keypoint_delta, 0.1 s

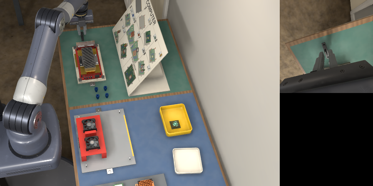R -200 1418 1413, 0 100 -1, 98 0 21, 16. Base. Camera 2269, 5 80 60, 100 -6 0

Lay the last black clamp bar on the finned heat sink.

R500500499514499505484499498
